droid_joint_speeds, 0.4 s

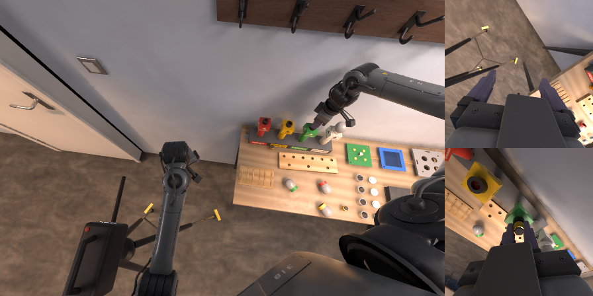R joints 21 83 -50 85 -61 -4 71, 330 -601 223, 0 0 -100, 30 -95 0, 21. L joints 15 -4 -39 90 12 -100 27, 462 -11 241, 12 0 -99, 0 -100 0, 94. Torso joints 709. Base. Camera 207 -30 967, 31 -19 -93, -53 -85 0

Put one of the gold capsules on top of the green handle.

[-0.02, -0.04, -0.02, -0.02, 0.04, -0.02, -0.01, 0.84, 0.00, 0.00, 0.00, 0.01, 0.00, 0.00, 0.00, 0.00, 0.000, 0.000, 0.000, 0.000]
